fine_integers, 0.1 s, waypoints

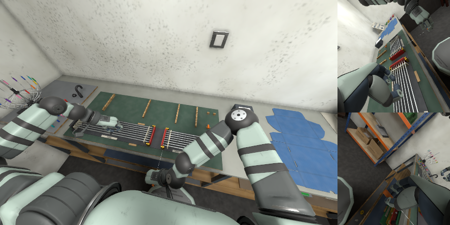R 181 103 54, -1 0 -100, 0 100 0, 8, tips 13 29 105, 20 50 106, 6 50 105, -8 35 49. L 354 355 156, -1 -1 -100, -41 91 -1, 3, tips 14 -28 91, 15 -51 92, 5 -37 62, -8 -34 55. Base. Head 12 52. Camera 127 19 691, 60 13 -79, 21 -98 0
18147,10322,5380,39,-31330,11,810,1274,2922,10463,1961,5015,10556,588,4969,10550,-834,3505,4924,35445,35498,15624,6587,-30627,152,305,1431,-2799,9101,1498,-5074,9163,490,-3653,6200,-827,-3398,5529,0,0,0,2101,9052

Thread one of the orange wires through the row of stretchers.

18997,10393,5040,310,-31147,85,0,1338,3639,10273,1908,4698,10465,552,4562,10380,-832,3508,4916,35431,35512,15605,6587,-30624,148,225,1437,-2805,9101,1462,-5079,9155,478,-3655,6212,-826,-3398,5539,-1,-56,0,2145,8963
